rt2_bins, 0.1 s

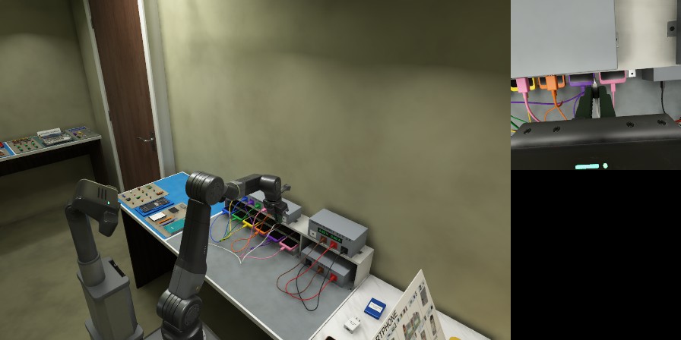R 641 48 168, 29 0 -96, 0 -100 0, 10. Base. Camera -323 -737 1013, 65 63 -43, 70 -71 1

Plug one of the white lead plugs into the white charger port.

0 129 127 128 127 127 126 254 128 128 128
